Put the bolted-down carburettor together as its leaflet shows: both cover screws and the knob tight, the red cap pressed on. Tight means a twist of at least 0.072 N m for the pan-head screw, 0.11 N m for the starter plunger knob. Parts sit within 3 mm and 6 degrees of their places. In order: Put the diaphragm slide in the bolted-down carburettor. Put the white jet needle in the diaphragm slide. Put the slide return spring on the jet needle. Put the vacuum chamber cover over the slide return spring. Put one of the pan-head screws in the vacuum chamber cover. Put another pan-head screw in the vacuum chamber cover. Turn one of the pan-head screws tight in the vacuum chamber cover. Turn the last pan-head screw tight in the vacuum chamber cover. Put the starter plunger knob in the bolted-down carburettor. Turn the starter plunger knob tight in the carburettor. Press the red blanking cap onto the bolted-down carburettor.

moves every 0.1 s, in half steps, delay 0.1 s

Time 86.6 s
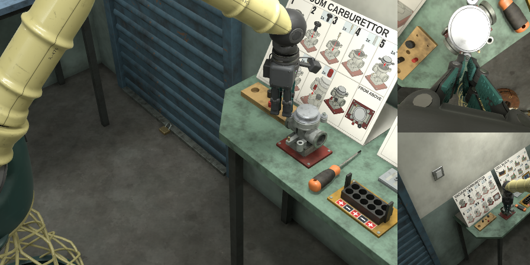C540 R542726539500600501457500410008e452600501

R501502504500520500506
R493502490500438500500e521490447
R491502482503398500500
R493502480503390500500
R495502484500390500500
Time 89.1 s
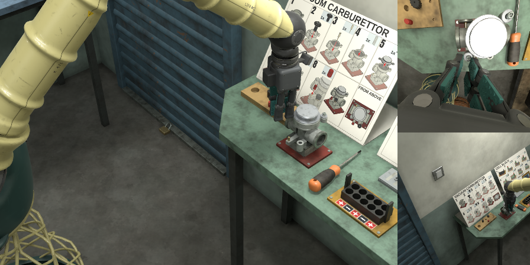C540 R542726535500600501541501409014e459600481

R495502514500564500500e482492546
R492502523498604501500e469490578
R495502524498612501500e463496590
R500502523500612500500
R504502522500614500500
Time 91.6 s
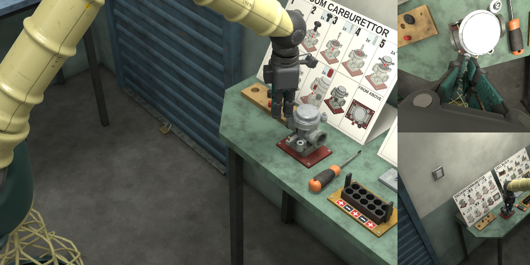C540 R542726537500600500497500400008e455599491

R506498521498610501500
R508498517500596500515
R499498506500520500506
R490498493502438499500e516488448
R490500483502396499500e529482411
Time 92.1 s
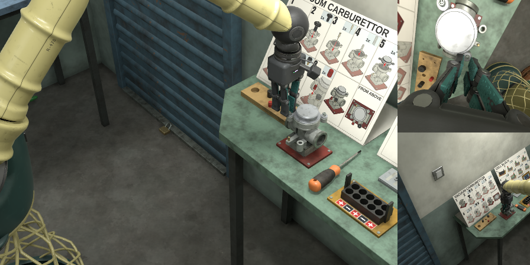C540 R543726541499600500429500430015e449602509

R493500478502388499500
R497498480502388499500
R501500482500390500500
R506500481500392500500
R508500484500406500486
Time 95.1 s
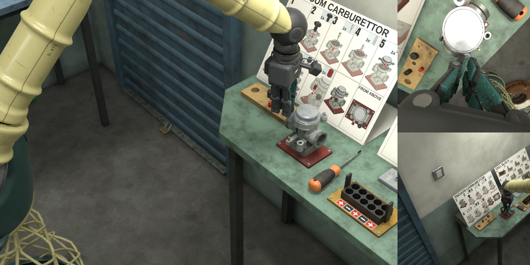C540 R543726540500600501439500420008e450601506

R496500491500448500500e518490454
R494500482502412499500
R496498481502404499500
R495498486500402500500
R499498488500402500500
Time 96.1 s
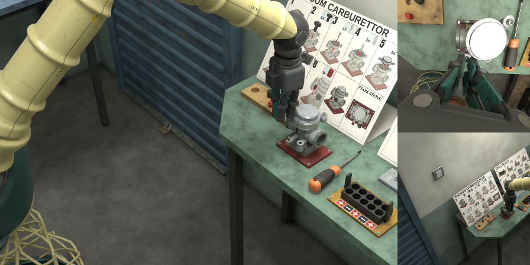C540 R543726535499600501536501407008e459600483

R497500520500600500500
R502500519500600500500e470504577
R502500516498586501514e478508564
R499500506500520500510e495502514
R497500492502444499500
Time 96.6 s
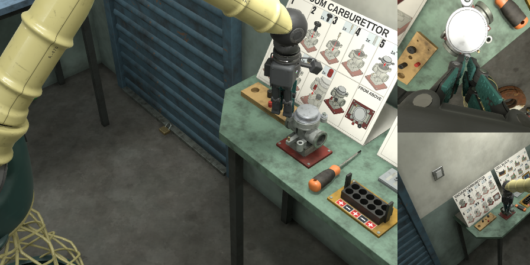C540 R543726539500600500453500412009e452600502

R497498480502408499500
R500498483500402500500
R500500487500402500500
R503500488500408500500
R504500489501442502500
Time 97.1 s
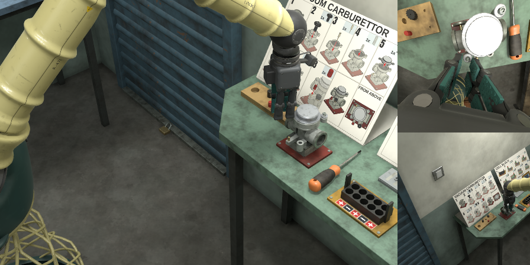C540 R542726536500600500525500403018e458599485

hold
R497498502500498500500
hold
R500500500500500500482
R500502500
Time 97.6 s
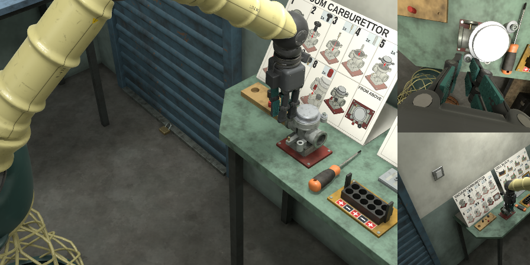C540 R543726535500600501549501413018e461600479

R498502501500506500500
R493502508500534500500
R494502512500564500500
R494502515500576500500
R498502517498580501500e476498558
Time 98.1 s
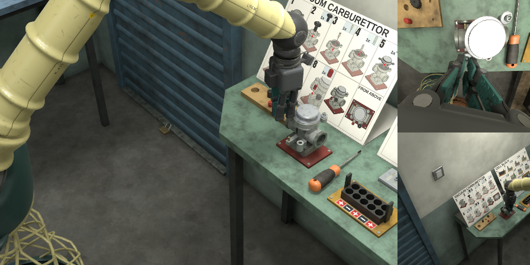C540 R543726536500600501527501404008e458600485

R499500516500582503500e479504558
R502502516501580502500
R504502515500580500500
R505502514499574498500
R504502509500546500500
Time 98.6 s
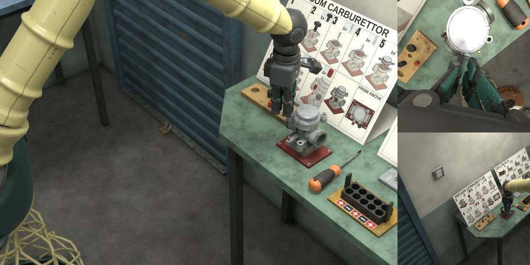C540 R543726539499600501455500411008e452600501

R502502503500518500514
R500502500502504499510
hold
R501502502
hold
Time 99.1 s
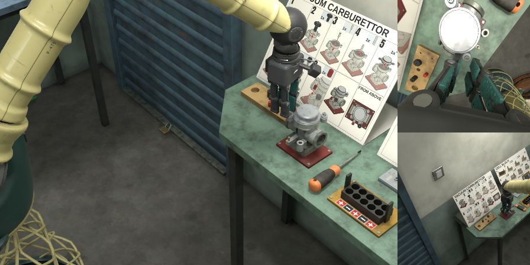C540 R543726540501600501437501422018e450601506

hold
hold
R500502500500500503496
hold
R503492500500494500500
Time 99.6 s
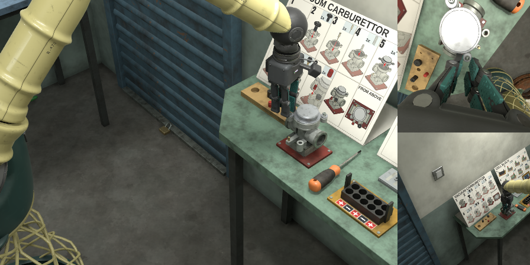C540 R543726540500600501437500422014e450601506

R507474500500486500500
R525452496500468500503
R552436493502444499500
R578440491502422499503
R593454491500410500500
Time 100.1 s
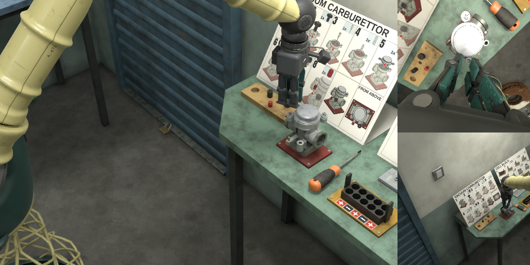C540 R549717540500600501458501409017e453600500

R591482492500410500500
R580516493500418500500
R558546494502432499500
R533564498502444499500
R513560500502460499500
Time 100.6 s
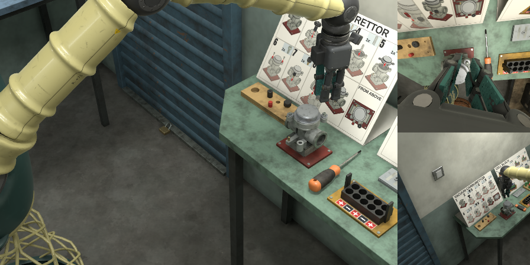C540 R571715537499600501532501405019e471614487

R501544502
R498522501500496497500
R497508502
hold
hold
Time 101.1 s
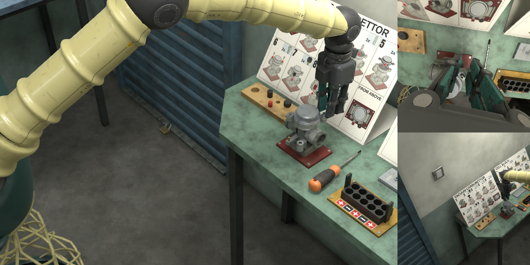C540 R572725537500600501549501413019e476618485

R500500500
R502502496498524501481
R505504486498570501500
R506504481498602501500
R500502483497612500500
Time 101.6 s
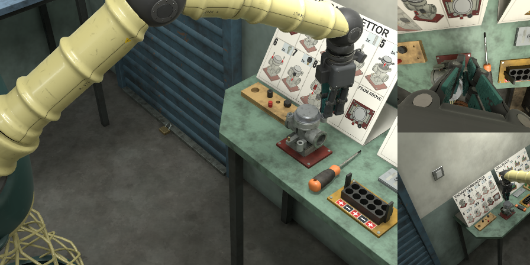C540 R573725535499600501517501402008e475618488

R495502484497612500500e478490544
R491502484497610500500e475490544
R496502491498564501514e486498531
R504502502498482501506e505506496
R508504511499424498500
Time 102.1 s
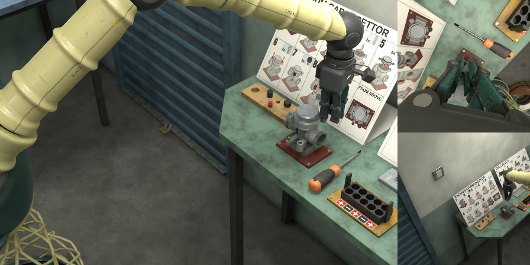C540 R573725532499600501443500418019e470616498

R508502514500404500500
R503498518500402500500
R500498520500402500500
R496498518502404499500
R494498515503404500500
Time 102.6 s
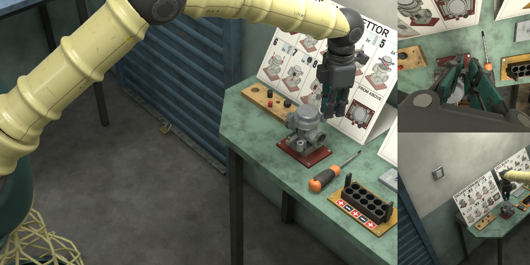C540 R574726536499600500528500404014e475619490

R496498508500450500486
R502500496500532500500
R505500486500590500500
R503500480500610500500
R498498481497612500500e478488541
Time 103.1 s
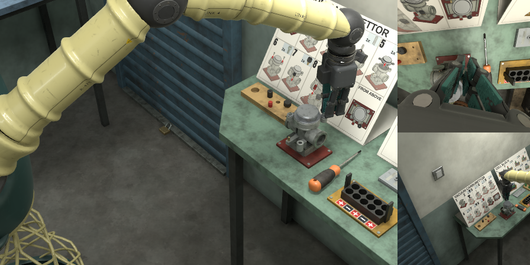C540 R574726535499600501518501402008e476619488

R494498482497612500500e475488544
R490498483497612500500
R486498485497610500500
R491500494497560502515
R502498506498472501506
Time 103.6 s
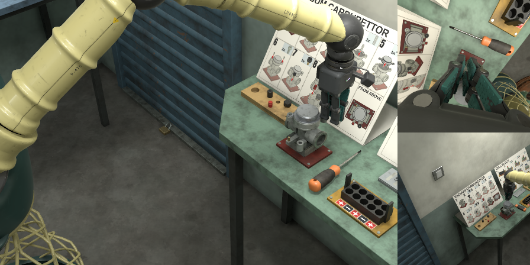C540 R572726530500600501427501432008e469616500

R509498516500412500500
R509500516500392500500
R504502519500390500500
R501500522500388500500
R496498521501390502500
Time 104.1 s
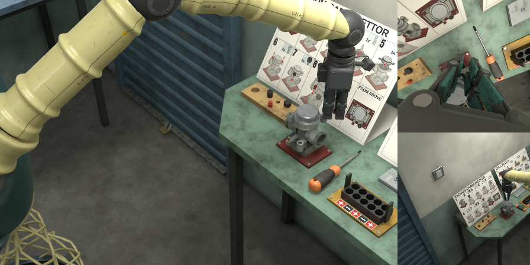C540 R574726535500600500500500400014e473618492

R492498519501390502500
R496498511502440499486
R502498496502526499500
R505498486500588500500
R503498480498610501500
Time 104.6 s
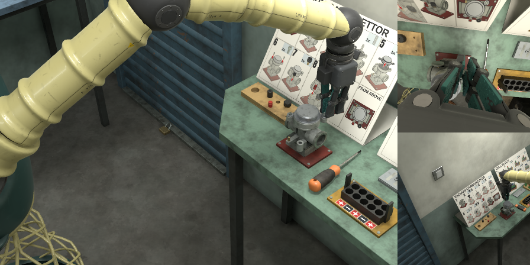C540 R574726537500600501538501407008e476619486

R497498480497614500500e478490541
R493498480497612500500e475488544
R490498483497612500500
R486498485496612501500
R491498494497562502514
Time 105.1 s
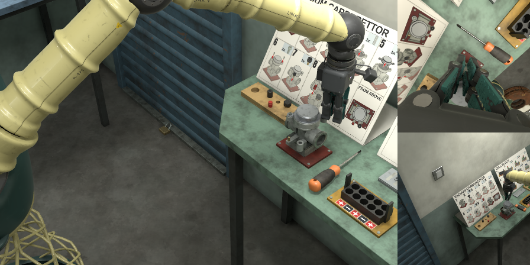C540 R573726531500600501439501421008e470616497

R500498507498474501506
R508498514500412500500
R509500516500392500500
R506500521501388502500
R501500522501388502500
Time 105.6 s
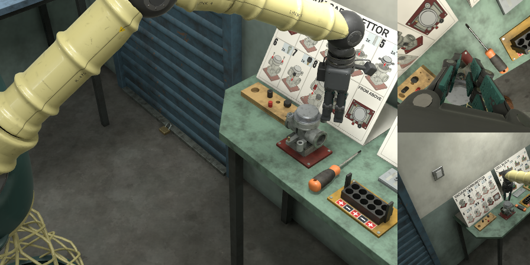C540 R574726534500600500480500402021e472617495

R497498520502390499500
R492498519502390499500
R494498512500440500486
R502500496500528500500
R505500486500590500500e488492527
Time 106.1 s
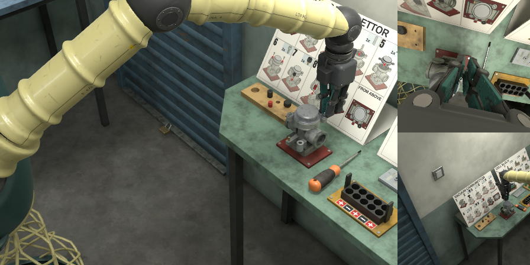C540 R573726537500600500553500415009e477620485

R504500482500610500500
R500500480500612500500
R496500481497610500500
R491500482496610501500
R486500485496610501500
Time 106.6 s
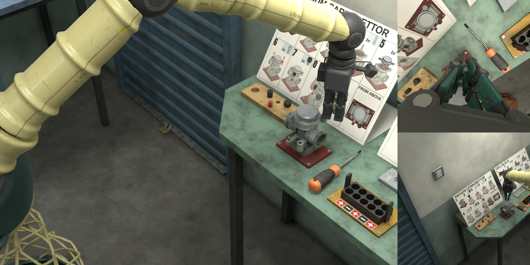C540 R573726532499600501456501410008e472617494

R492500493497560500514
R502500506497472500506
R510498513498410501500
R509500516500390500500
R504500519500390500500
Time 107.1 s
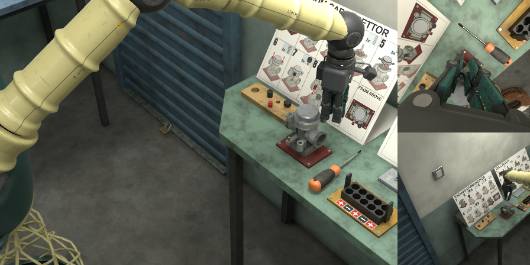C540 R573726532499600500461500408014e471617497

R500498523500390500500
R498498521501390502500
R493498518503390500500
R492498513502414499500
R495498506500460500500
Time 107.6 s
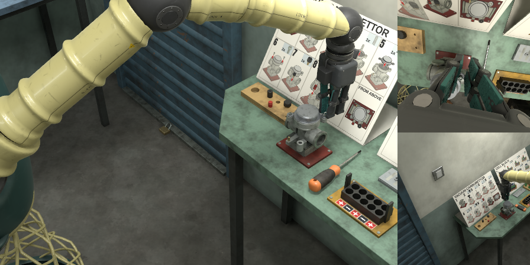C540 R573726538499600500557500418014e477620485

R498500504500490500500
hold
hold
R502498493500546500486e496498511
R506500485500592500500
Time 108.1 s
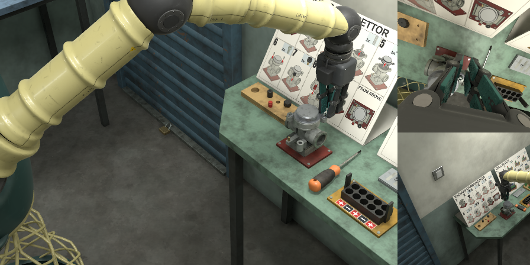C540 R573726538500600500562500422014e477620484

R506500481500610500500
R501500482497610500500
R497500480497610500500
R491500482497610500500
R488500484497610500500
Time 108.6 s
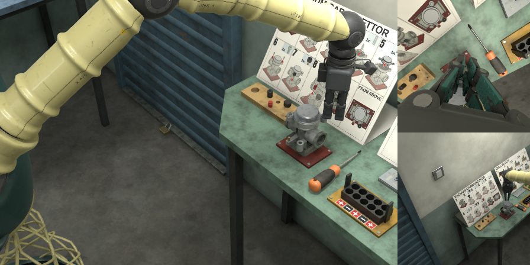C540 R574726532500600501466501406008e473617493

R488500487497596502514
R497500500498518501506
R507500512497434500500
R511500514500396500500
R508500517500390500500
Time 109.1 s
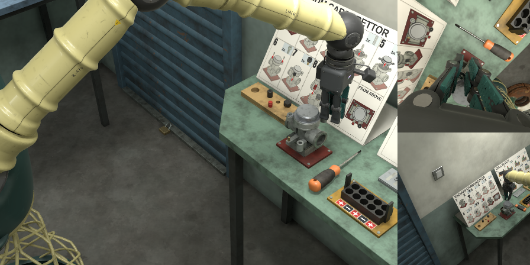C540 R573726532500600500451500413014e470616499

R503498520500388500500
R497498522500388500500e526512451
R496500521501390502500
R494500515503406500486
R497500502502482499500
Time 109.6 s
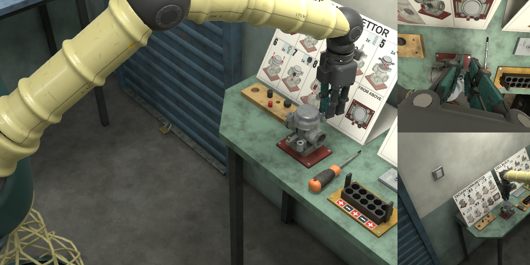C540 R573726537499600500549500413014e477620486

R503498490500564500500
R505498484498604501500
R501498482497612500500
R497498480497612500500
R491498482497612500500
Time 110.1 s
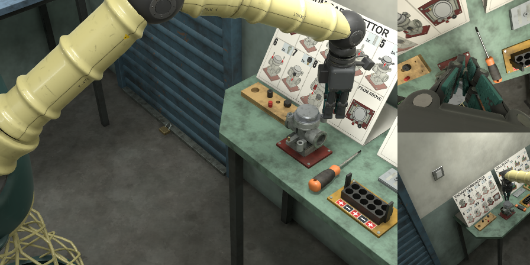C540 R574726534499600501487501401008e474618491

R487498482497612500500
R486498488497596500514
R496498501498518501506
R506498511498436501500
R512500513498398501500
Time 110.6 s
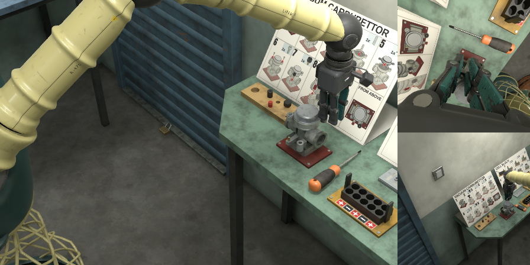C540 R572726531500600501435501424014e468616501

R508502517500388500500
R502500523501388502500e528514447
R497500522501390502500e526514448
R494498519502390499500
R494498515502406499486
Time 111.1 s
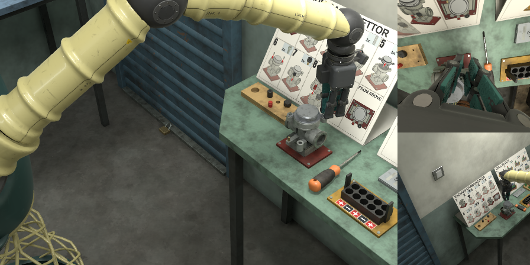C540 R574726536499600500531500405014e476619488

R498498504500482500500
R504500489500564500500
R505500484500604500500
R501500482498610501500
R498500481497610500500
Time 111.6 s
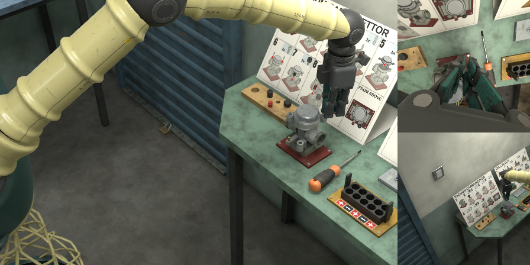C540 R574726535499600501507501400008e475619488

R493500480497612500500
R490500483497610500500
R488500487496594501514
R497500500497518500506
R507500512497436500500
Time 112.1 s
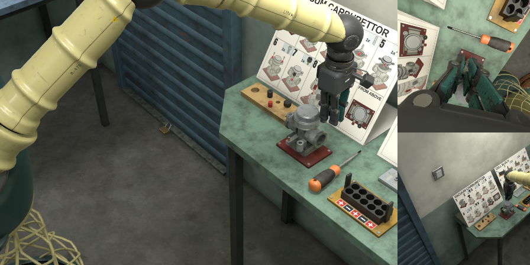C540 R572726530500600501425500433017e468616501

R511500514500398500500e530510450
R508502517501390502500
R503500520500388500500
R498500521500390500500
R493498520503390500500
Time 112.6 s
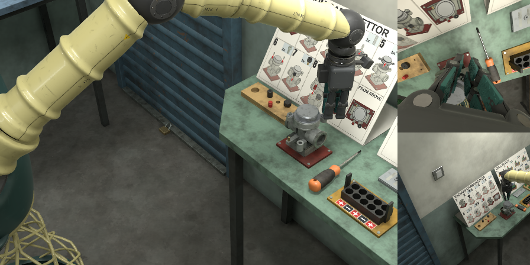C540 R574726535500600500512500401014e474618491

R494498515503406500486
R498498501500482500500
R504500492500564500500
R505500484499604498500
R501500482499612498500
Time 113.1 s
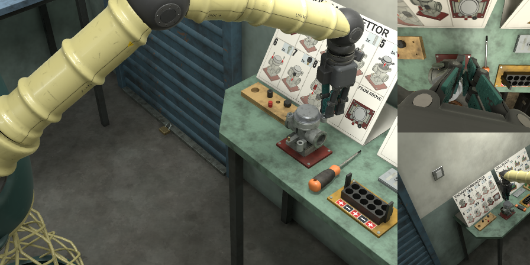C540 R574726536499600501527501404008e476619486

R498500481497610500500e478490541
R494500482497610500500
R490500483497610500500
R488500487497596500514
R496500498498520501506
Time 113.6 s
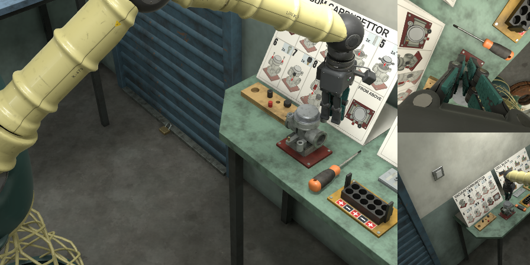C540 R572726531500600501432501427008e470616497

R507500512498436501500
R514500515498396501500
R508500517500388500500
R503498520502390499500
R498498521502390499500
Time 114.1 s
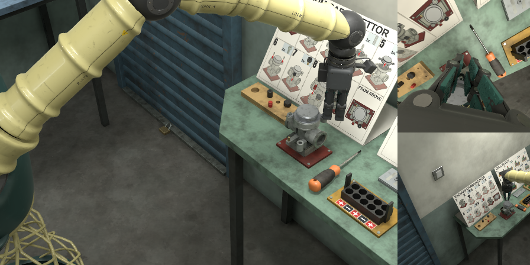C540 R574726534499600500491500400014e473618493

R494500519500390500500
R490500517500398500500
R493498510501436502500
R497498502501478502500
hold
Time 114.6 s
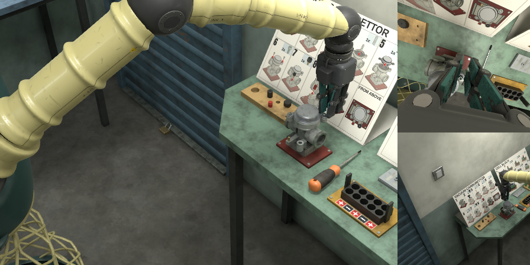C540 R573726538499600500565500424014e478620483

R498500501502500499500
hold
hold
R502500493498546501486
R506500485498592501500
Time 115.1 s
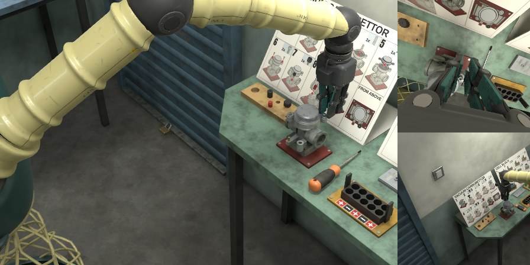C540 R573726538500600501562501422014e478620483

R507500482497610500500e483492538
R503500480499610498500e480490540
R498500481499610498500e475488544
R494500482497610500500
R490500483496610501500
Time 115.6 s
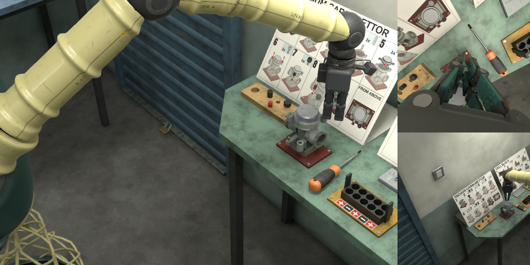C540 R574726532500600501466501406008e473618492

R488500487496596501514
R497500500497518500506
R507500512500434500500
R512502516500394500500
R508500517500388500500
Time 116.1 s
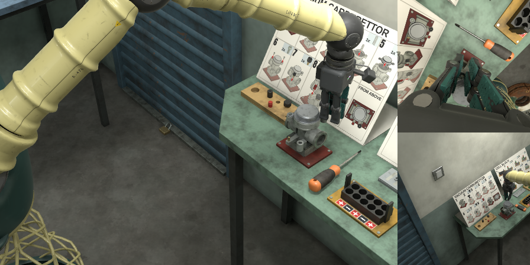C540 R573726532500600501451500413014e470616498

R503500520500388500500
R498500521500390500500
R496500518502390499500
R495500516503404500486
R500500503501482502500
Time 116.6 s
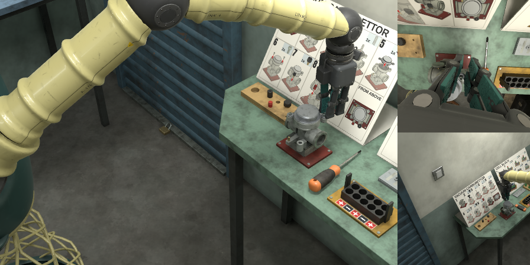C540 R573726537500600500549500413014e476619486

R503500490500564500500
R504500482499604498500e484488535
R500500480497612500500
R497500480498612501500
R491500482497612500500
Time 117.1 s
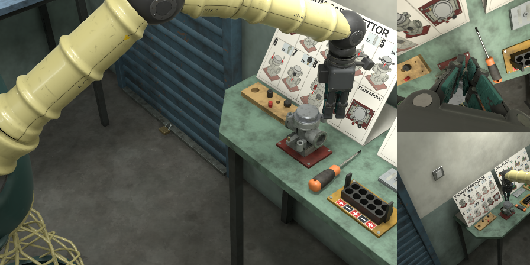C540 R574726534499600501487501401008e474618490

R488500484496612501500
R486500488496596501514
R494500499498520501506
R507500512498436501500
R514502515500398500500
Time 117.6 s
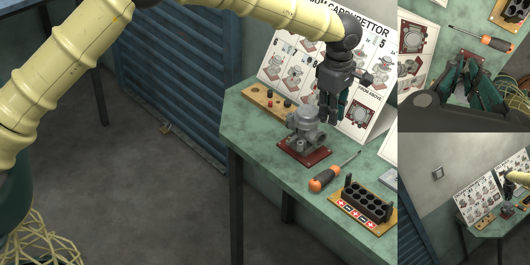C540 R572726531500600501435500424014e469616500

R509500518500388500500
R503500520500390500500
R498500521501390502500
R494500519503390500500
R492500516502404499486e518508454
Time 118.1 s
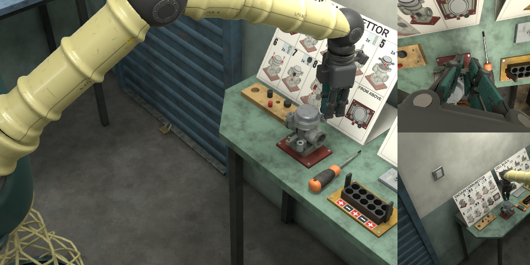C540 R574726536499600500531500405014e475619489

R498500504502480499500e506502485
R504500489500564500500
R505500484500604500500
R501500482497612500500
R497500480497612500500
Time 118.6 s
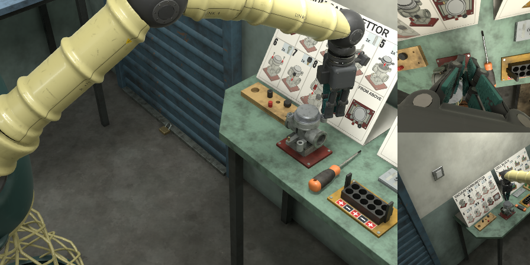C540 R574726535499600501507501400008e476619488

R494500482497610500500
R490500483497610500500
R488500487496596501514
R497500500497518500506
R506500511498436501500
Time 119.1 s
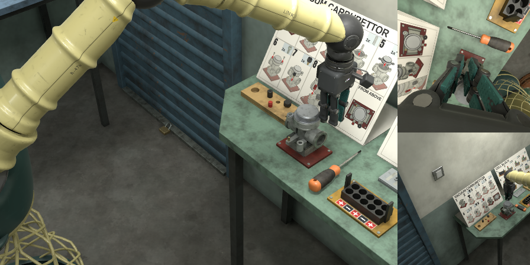C540 R572726531500600501426500433020e469616500

R511502514500398500500
R509502516500390500500e529512446
R504498522500388500500
R498496521503390500500
R494500519503390500500
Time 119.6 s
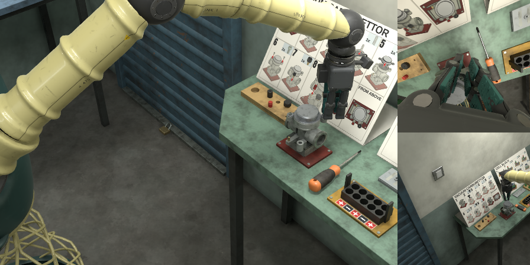C540 R574726535499600499511500401014e475619490

R492500516502404499486
R498500504500480500500
R506500491500564500500
R505500484500604500500
R501500482499612498500
